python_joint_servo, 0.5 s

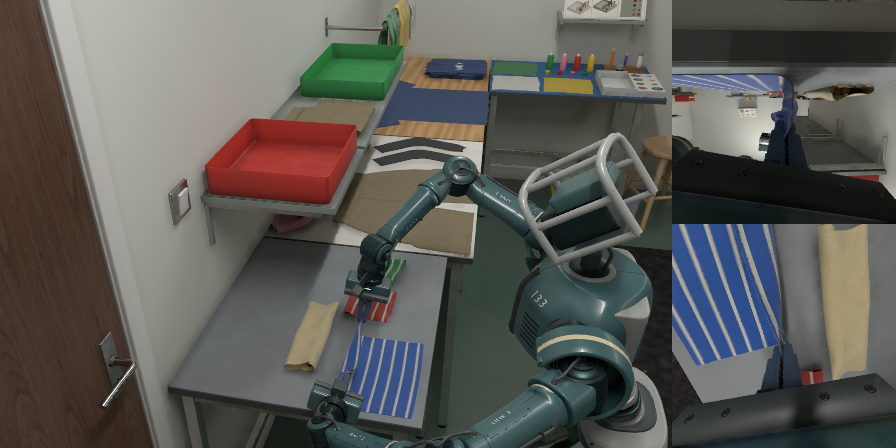R joints 115 22 -123 91 -71 61 -33, 521 -95 78, 15 5 -99, 99 3 15, 2. L joints 83 48 -108 80 -1 53 57, 521 117 65, 5 -97 -24, 97 -1 23, 2. Torso joints 294. Base. Camera 261 1128 1095, 22 -83 -51, -97 -24 -3
right.servo_j([2.015, 0.390, -2.154, 1.583, -1.245, 1.072, -0.570])
right.gripper.move(0.002)
left.servo_j([1.446, 0.842, -1.882, 1.389, -0.012, 0.920, 0.997])
left.gripper.move(0.002)
torso.move(0.294)
base.move(0.000, 0.000, 0.000)

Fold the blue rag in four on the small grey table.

right.servo_j([2.115, 0.455, -2.196, 1.865, -1.391, 0.983, -0.326])
right.gripper.move(0.000)
left.servo_j([1.440, 0.974, -1.876, 1.620, -0.054, 0.806, 0.932])
left.gripper.move(0.000)
